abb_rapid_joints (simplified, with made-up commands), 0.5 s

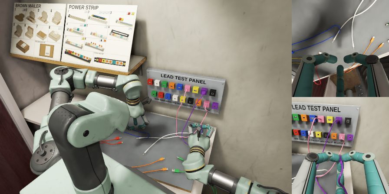R joints 65 24 -96 111 -5 -86 -123, 607 10 154, 95 30 0, 27 -86 -44, 6, tips 0 -10 132, 10 6 132, -10 6 132. L joints 110 53 -112 114 -110 96 -44, 445 273 141, 0 0 -100, 28 -96 0, 20, tips 0 18 133, 15 -9 132, -16 -9 132. Torso joints 327. Base. Camera -78 -221 799, 65 52 -56, 60 -80 -6
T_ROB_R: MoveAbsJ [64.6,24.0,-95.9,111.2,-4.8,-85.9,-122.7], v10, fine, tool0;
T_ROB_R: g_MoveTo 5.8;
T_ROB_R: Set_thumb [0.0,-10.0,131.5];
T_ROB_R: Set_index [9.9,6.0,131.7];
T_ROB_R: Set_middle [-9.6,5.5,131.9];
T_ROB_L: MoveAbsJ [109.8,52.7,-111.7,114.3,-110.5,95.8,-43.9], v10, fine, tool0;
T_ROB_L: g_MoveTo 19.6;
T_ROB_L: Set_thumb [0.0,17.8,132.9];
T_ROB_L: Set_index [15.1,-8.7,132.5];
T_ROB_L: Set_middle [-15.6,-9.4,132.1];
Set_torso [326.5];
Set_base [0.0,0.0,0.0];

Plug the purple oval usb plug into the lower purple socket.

T_ROB_R: MoveAbsJ [72.9,17.6,-98.5,94.9,3.3,-87.2,-137.1], v200, fine, tool0;
T_ROB_R: g_MoveTo 0.0;
T_ROB_R: Set_thumb [0.0,2.0,123.5];
T_ROB_R: Set_index [-6.1,-3.0,118.7];
T_ROB_R: Set_middle [5.8,-3.1,118.9];
T_ROB_L: MoveAbsJ [110.2,53.3,-112.0,114.7,-110.5,96.3,-44.5], v10, fine, tool0;
T_ROB_L: g_MoveTo 19.5;
T_ROB_L: Set_index [15.2,-8.9,132.5];
T_ROB_L: Set_middle [-15.6,-10.0,132.2];
